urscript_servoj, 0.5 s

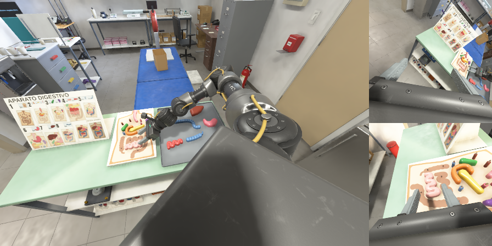R joints 74 57 -109 113 -9 -13 -108, 536 -202 922, 48 62 -61, 80 -60 2, 54. L joints 62 115 -43 143 -43 8 -43, 375 432 1214, 72 -30 -63, -13 -95 29, 110. Torso joints 793. Base. Head -50 49. Camera 100 -60 1487, 42 -51 -75, -77 -64 0
servoj([1.2862, 0.9876, -1.8983, 1.9659, -0.1525, -0.2211, -1.8797]) # right
rq_move(129) # right
servoj([1.0804, 2.0062, -0.7475, 2.4947, -0.7511, 0.1388, -0.7587]) # left
rq_move(0) # left
set_torso([0.793])
set_base([0.000, 0.000, 0.0000])
set_head([-0.8750, 0.8487])

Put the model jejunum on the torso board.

servoj([1.3015, 1.0177, -1.8952, 2.1794, -0.2946, -0.6733, -1.5433]) # right
rq_move(1) # right
set_base([0.000, 0.000, -0.0002])
